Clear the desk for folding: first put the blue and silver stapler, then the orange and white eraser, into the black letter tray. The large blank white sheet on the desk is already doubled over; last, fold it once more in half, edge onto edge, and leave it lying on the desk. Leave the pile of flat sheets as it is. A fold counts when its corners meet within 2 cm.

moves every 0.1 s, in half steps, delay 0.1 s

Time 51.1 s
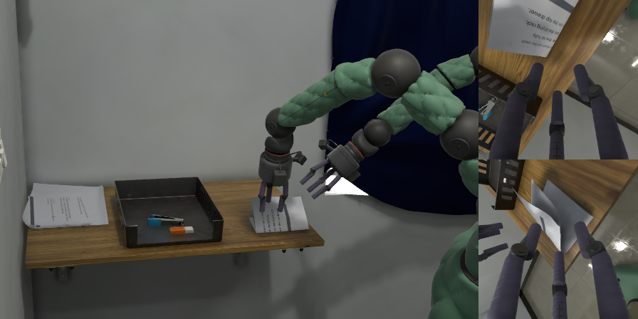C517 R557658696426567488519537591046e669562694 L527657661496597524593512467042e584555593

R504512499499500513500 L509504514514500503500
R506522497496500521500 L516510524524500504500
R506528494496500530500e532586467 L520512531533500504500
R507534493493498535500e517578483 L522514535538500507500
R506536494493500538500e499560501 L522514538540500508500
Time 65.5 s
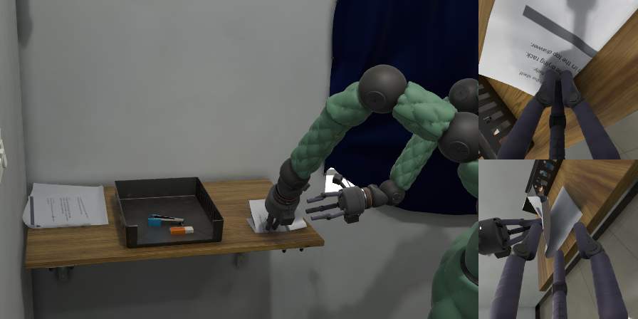C517 R559674698404518479490549587044e662588705 L529678673483581556595529487009e578564592

L501516499
hold
hold
L503506497
L503494497
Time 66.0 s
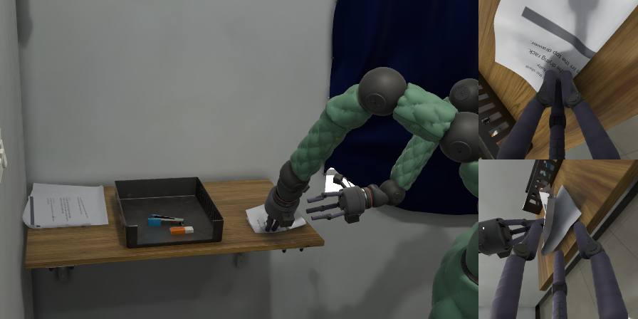C517 R559674698404517479490549587044e662588705 L529678673483581557595529488009e578565593

L504482496
L506468494
L510452493
L513444490
L517448486
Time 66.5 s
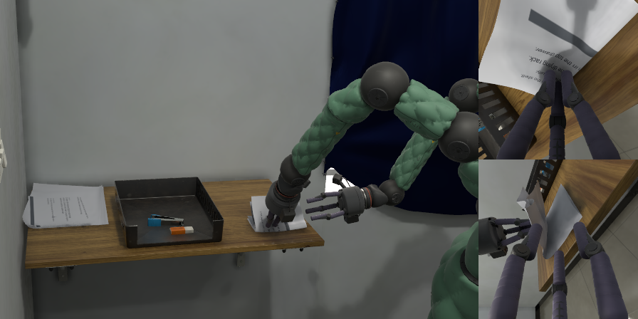C517 R559674697404518479490549587044e662588705 L529673672483581556595529487009e579562592

L520454483
L515468487
L511482491
hold
hold
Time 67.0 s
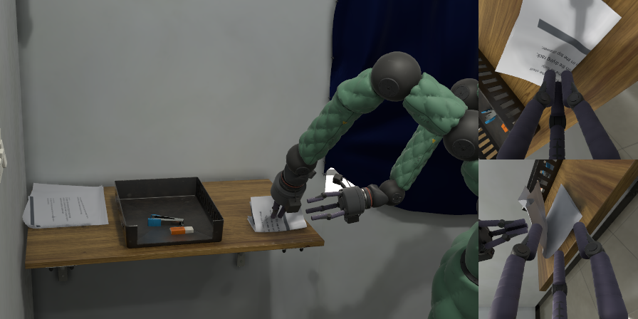C517 R559674697404518479490549587044e662588705 L532667670483581556595529487009e583556588

hold
hold
R503488506503498494540 L514496500504494501505
R504480513506496489540 L527494501507486504500
R506472520508494483540 L535494501509482506500
R507472521510492482540 L540494500510480507500
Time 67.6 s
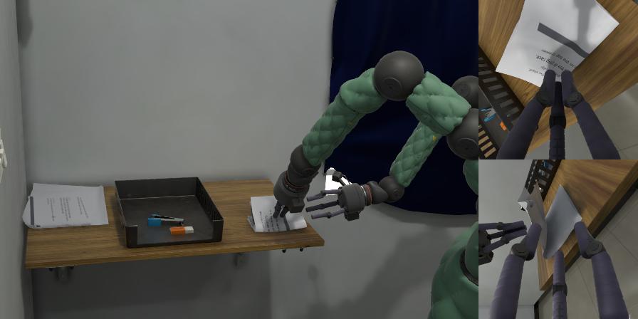C517 R559673699405521478490548587051e663586705 L534666670480579557595530492009e585556588

R507472521510492482540 L538498498510482507500
R506474520510494482525 L538500498510482504500
R507472521510494482500 L540500500510482504500
R507470521511492480500 L544500501510480504500
R507468524513492479500 L544500501511478506500
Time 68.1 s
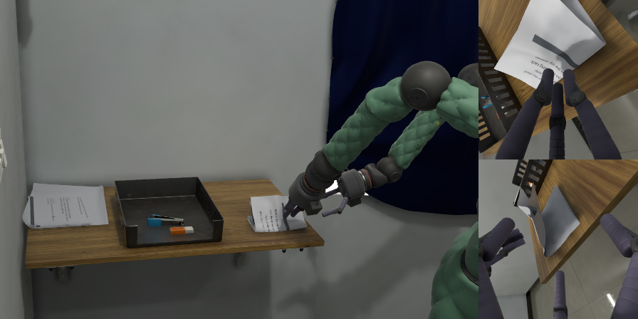C517 R560668703410535475492543590102e666578705 L541666671469574559594534506014e598560584

R509466525511492477500 L547502501511478506500
R507468524511492477500 L544504501510478507500
R507470524511494480500 L538506504509478506500e571552488
R507472521511494480500 L531506502507480507500e547534495
R506472520510494482500 L527506504507480507500e517508505
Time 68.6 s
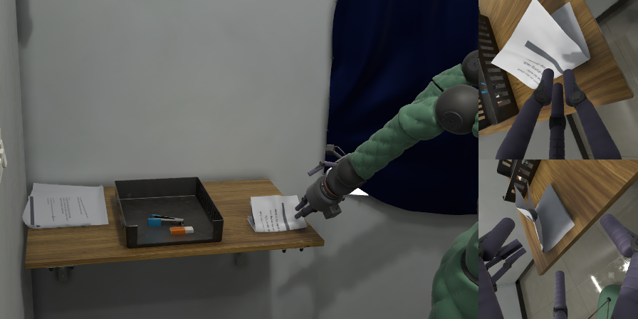C517 R562662708417549474493537593102e668568706 L549666671457569558590537523014e616570580

R504472521510492479500 L527500510510480510500e496488516
R500470523514490472500 L528498517514474514500e492488526
R493466527518488467500 L530498521516468518500e493496538
R485468524521488464500 L531500522516464521500e495500548
R479474521521488464500 L530502521513462521500e495510562
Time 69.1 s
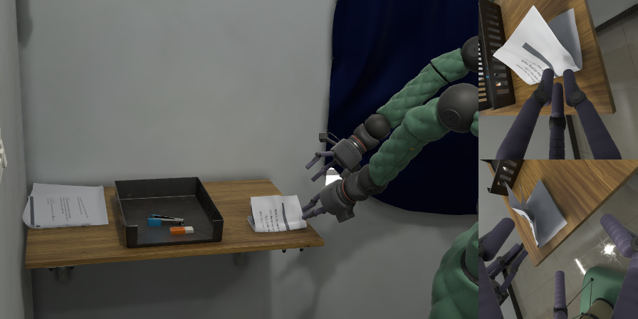C517 R562657713429566474493530595102e667559708 L554667674441561554581542541014e618570583

R469482514521486462500 L528504519513462521500e492512574
R458488509521486462500 L528506519513460521500e495518585
R449496503522486460500 L531506519514460522500e498524596
R439502499524488459500 L531506519513458524500e504532607
R435506495525488457500 L530506521514458525500e510538610
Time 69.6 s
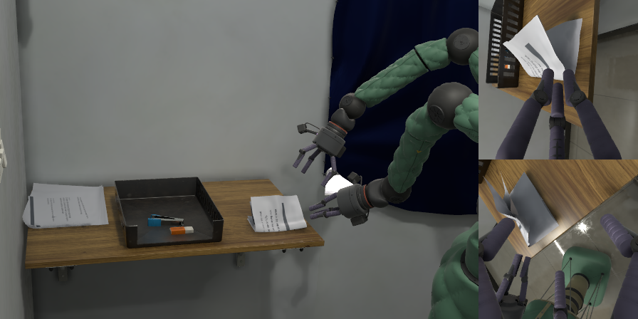C517 R554655715451584478489519598102e656555709 L560669678421547540560547564014e617572598

R432508495525488457500 L527506521514458525500e511542617
R431508494525488457500 L520510525513460524500
R429508492525486457500 L509512531510464521500
R432512489525486457500 L483520543507474515500
R436516485524486459500 L455524554506484508500
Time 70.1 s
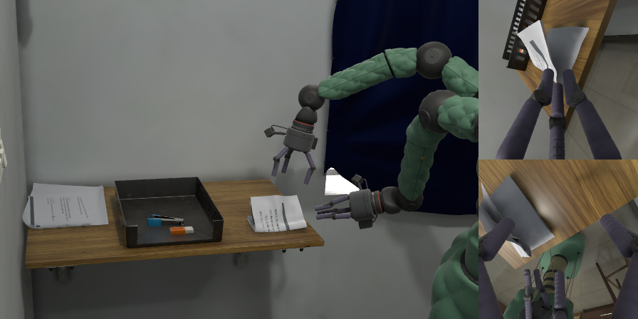C517 R540657714480597489484507598102e635564703 L563671684407530519533549581014e619581619

R443532478519488466500 L434524550
R452550469514492474500 L425518542
R463560466 L430514526
R477556469 L441510515
R488540477 L460512506
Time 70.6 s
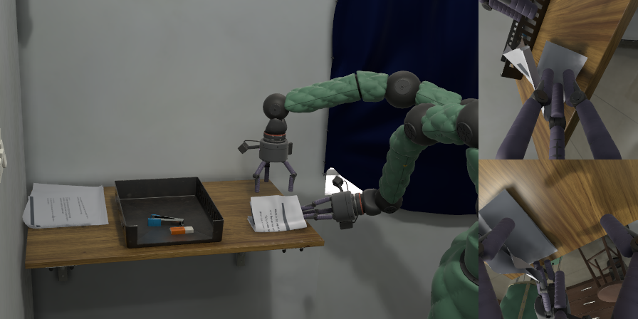C517 R529666709500600499478501598102e613585693 L549676693405528515527548584014e613591629

R497522486 L479516502
L492514500
hold
hold
hold
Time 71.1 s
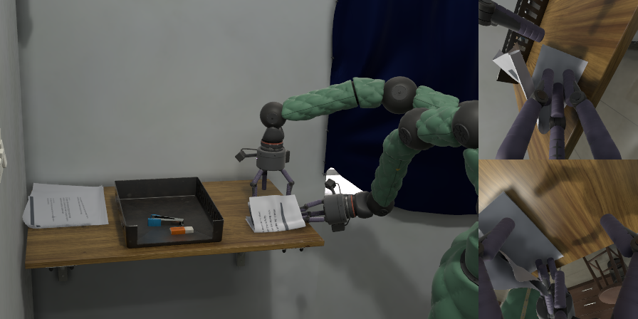C517 R528669707500600500478500598102e612587693 L547678693405527515527548584014e611593629

hold
hold
hold
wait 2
R503498483
R504498467
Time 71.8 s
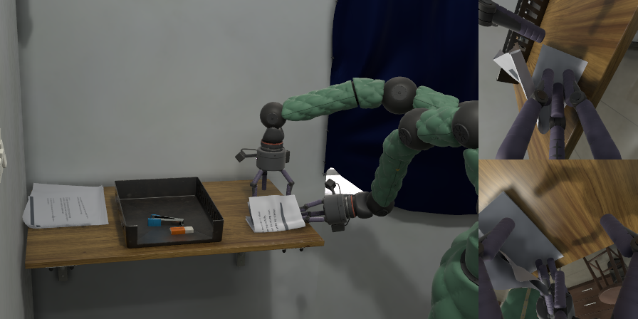C517 R528670707500600500478500598102e612587693 L546678693405527515527548584014e611594629

R507490453
R511480449
R514472443
R516472438
R516474435
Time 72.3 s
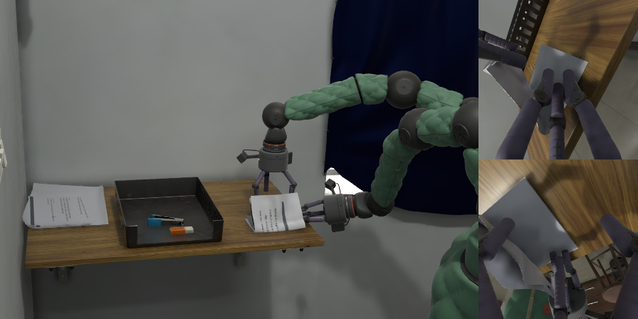C517 R529667698500600500478500598102e613583690 L546678693405527515527548584014e611594629

R516480432
R518488431
R516498432
R515512442
R512528453
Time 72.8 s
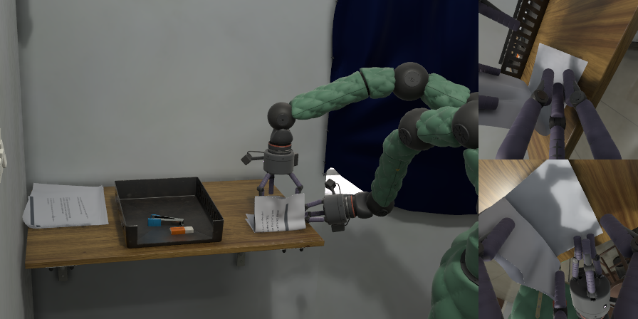C517 R533665685500600500478500598102e615576685 L546678693405527515527548584014e611594629

R508540472
R504546487
R501548501
R500548508
R499542513
